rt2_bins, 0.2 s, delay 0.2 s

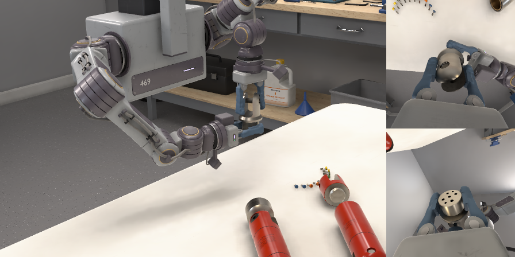R 361 2 164, 24 97 0, -97 24 1, 37. L 361 -1 216, 0 0 -100, -17 -99 0, 47. Base. Camera 1315 -1137 700, -67 66 -34, 71 70 -4

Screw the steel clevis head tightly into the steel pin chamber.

0 128 128 128 128 128 128 156 129 128 128 128 128 77 123 128 128 128
